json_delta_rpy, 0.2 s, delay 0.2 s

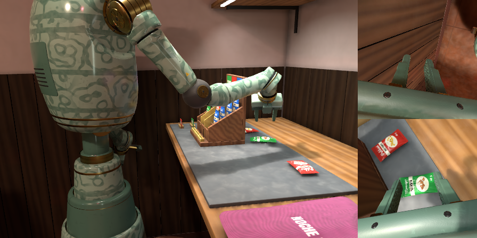R 579 -357 919, 49 35 -80, 62 -78 4, 56. L 205 230 646, 16 58 -80, -57 -61 -56, 26. Base. Camera -414 -1008 1179, 62 75 -22, 77 -64 -2

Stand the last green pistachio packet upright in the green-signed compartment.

{"right": {"position": {"x": 0.3, "y": 0.6, "z": -0.8}, "rotation": {"roll": 0.2, "pitch": 0.0, "yaw": 0.0}}}
